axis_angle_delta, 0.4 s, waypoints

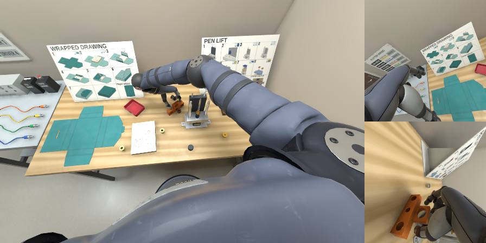R 538 -148 61, -51 -24 -82, 36 -93 5, 35, tips 15 12 124, 16 81 125, 6 43 74, -10 40 66, -22 39 60. L 508 342 458, 0 0 -100, -100 0 0, 96, tips 15 12 123, 23 -106 124, 6 -106 125, -10 -40 66, -21 -39 59. Base. Head -21 61. Camera 112 -24 643, 46 -18 -87, -36 -93 0

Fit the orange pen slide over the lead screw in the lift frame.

right position: 0.0 0.0 0.0; gripper: 2.2; thumb: 0.0 1.0 0.0; index: 0.0 -0.8 0.0; middle: 0.0 0.0 0.0; ring: 0.0 0.0 0.0; little: 0.1 0.0 -0.1
left position: 0.0 0.0 0.0; thumb: 0.0 0.0 0.0; index: -0.1 0.0 0.0; middle: 0.0 0.0 0.0; ring: 0.0 0.0 0.0; little: 0.1 0.0 0.1
base: 0.0 0.0 0.0
head: 0.1 0.0
